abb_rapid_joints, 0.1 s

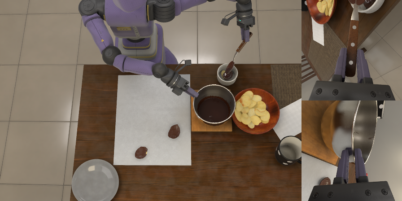R joints 97 -20 -80 56 -122 35 -66, 445 296 121, 42 80 -43, 20 38 90, 10. L joints 128 128 -71 99 -85 91 -95, 197 511 150, 66 11 -74, -66 -38 -64, 17. Torso joints 166. Camera 1113 272 1762, -36 -9 -93, -4 100 -8
T_ROB_R: MoveAbsJ [97.2,-20.2,-80.2,56.3,-122.1,34.6,-66.4], vmax, fine, tool0;
T_ROB_R: g_MoveTo 10.2;
T_ROB_L: MoveAbsJ [127.8,128.3,-71.3,98.7,-84.6,91.0,-95.1], vmax, fine, tool0;
T_ROB_L: g_MoveTo 16.9;
Set_torso [165.8];

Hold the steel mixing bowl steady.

T_ROB_R: MoveAbsJ [96.9,-20.7,-80.4,55.6,-121.8,34.5,-66.9], vmax, fine, tool0;
T_ROB_R: g_MoveTo 9.2;
T_ROB_L: MoveAbsJ [127.2,128.8,-70.5,104.9,-87.8,88.3,-101.3], vmax, fine, tool0;
T_ROB_L: g_MoveTo 0.2;
